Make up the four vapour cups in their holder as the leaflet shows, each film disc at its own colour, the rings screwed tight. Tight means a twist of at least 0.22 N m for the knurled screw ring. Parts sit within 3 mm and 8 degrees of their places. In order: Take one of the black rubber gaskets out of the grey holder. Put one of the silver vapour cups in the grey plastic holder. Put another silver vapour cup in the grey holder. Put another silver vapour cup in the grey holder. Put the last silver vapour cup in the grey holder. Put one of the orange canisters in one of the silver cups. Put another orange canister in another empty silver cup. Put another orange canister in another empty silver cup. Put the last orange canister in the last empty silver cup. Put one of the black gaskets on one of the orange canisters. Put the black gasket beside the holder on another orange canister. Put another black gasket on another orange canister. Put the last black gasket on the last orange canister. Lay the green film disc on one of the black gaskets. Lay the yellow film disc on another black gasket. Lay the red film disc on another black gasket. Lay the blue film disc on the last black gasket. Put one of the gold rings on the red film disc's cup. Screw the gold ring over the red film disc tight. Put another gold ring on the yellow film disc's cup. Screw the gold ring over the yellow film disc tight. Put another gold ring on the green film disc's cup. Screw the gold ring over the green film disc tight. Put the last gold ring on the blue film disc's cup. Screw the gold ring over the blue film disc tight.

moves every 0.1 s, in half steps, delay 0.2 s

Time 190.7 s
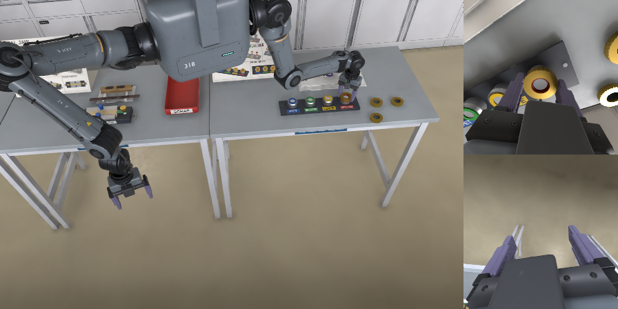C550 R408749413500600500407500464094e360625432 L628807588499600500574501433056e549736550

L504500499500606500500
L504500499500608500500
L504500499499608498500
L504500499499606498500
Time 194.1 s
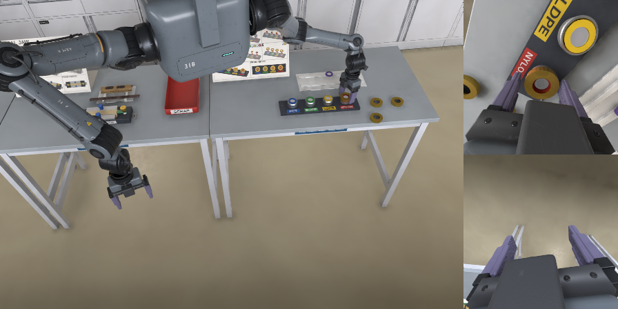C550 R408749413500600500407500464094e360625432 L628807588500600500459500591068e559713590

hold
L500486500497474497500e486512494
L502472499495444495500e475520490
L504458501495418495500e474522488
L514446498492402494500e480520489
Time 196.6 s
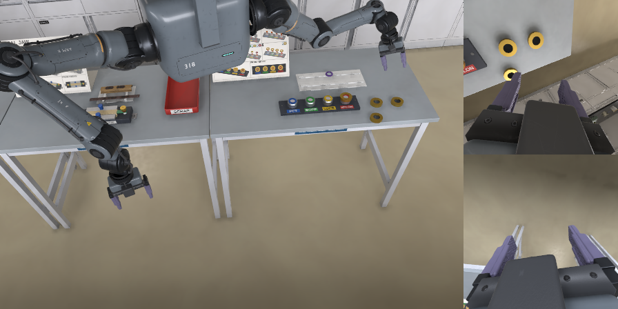C550 R408749413500600500407500464094e360626432 L676761584536591478589459478068e581708577

L553464496452406515500e535508424
L544470494450410516500e530514413
L530478496457424516500e522512421
L520486499466442513500e515510440
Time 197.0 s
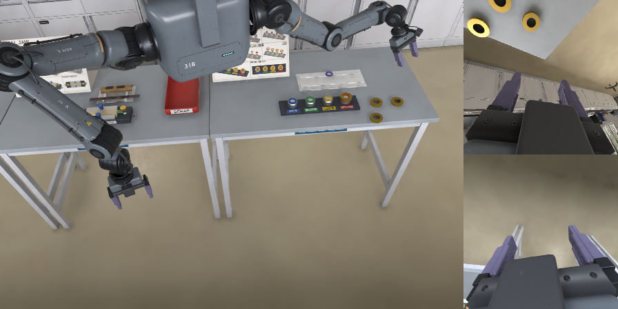C550 R408749413500600500407500464094e360625432 L688753584543587475580476554068e589707566

L513492501483468507500e506506467
hold
hold
hold
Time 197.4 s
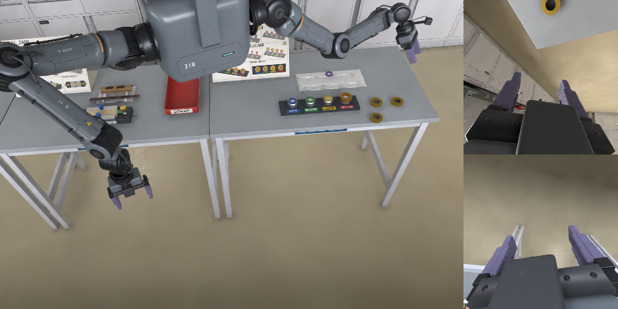C550 R408749413500600500407500464094e360625432 L693750583547584472550501587068e593708554

R500502500 L500502500
R500510500e500508500 L500510500e499510498
R500520500e500518500 L500520500e499522498
R500528500e501530502 L500528500e500532500
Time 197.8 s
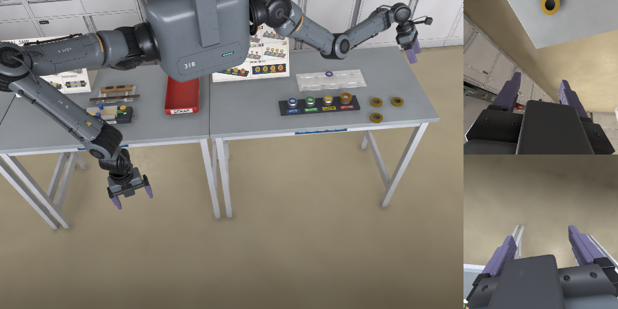C550 R408749413500600500407500464094e360626432 L693750583547584473550500587068e593709554

R500536500e499538502 L500536500e500538500
R500546500e501544498 L500546500e498542501
R500554500e504548493 L500554500e497544503
R500548500e501544498 L500548500e499542502
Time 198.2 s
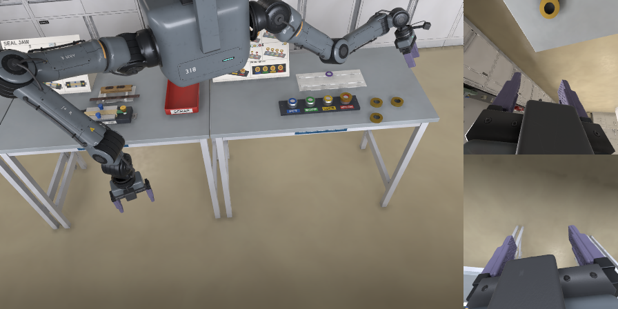C550 R408755413500600500407500464094e360632432 L693756583547584473550500587068e592715554

R500540500e500540500 L500540500e500542500
R499538498e499540502 L500538500e501542498
R500544500e500544500 L500544500e500542500
R500542500e500542500 L500544500e500542500
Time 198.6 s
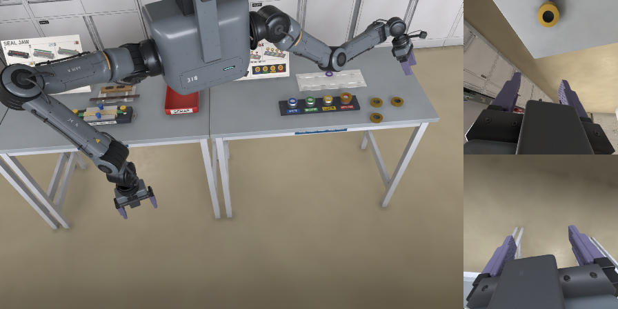C550 R408766413500600500407500464094e361642431 L693767583547584473550500587068e592724554

R500542500e500542500 L500542500e500542500
R500542500e500542500 L500542500e500542500
R500540500e498542501 L500540500e500542500
R500540500e498540501 L500540500e500542500
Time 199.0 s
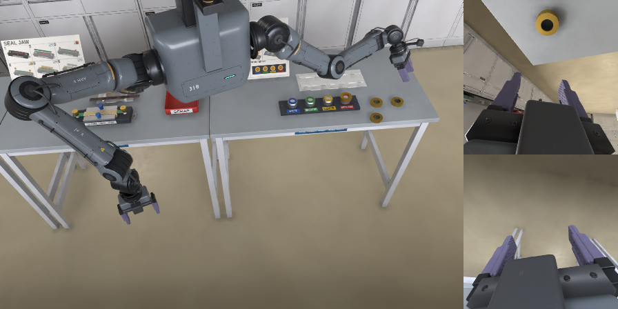C550 R408775413500600500407500464094e361651431 L693776583547584473550500587068e592734554

R500542500e500540500 L500540500e500542500
R500542500e500542500 L500542500e500542500
R500540500e498542501 L500542500e500542500
R500542500e500542500 L500542500e500542500
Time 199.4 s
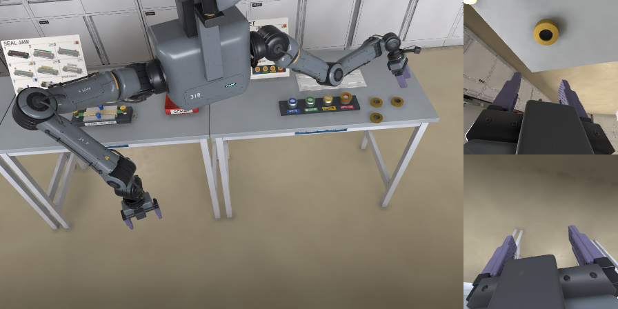C550 R408786413500600500407500464094e361663431 L693787583547584473550500587068e592745554

R500542500e500542500 L500542500e500542500
R500540500e500540500 L500540500e500542500
R500542500e500542500 L500542500e500542500
R500542500e500542500 L500542500e500542500
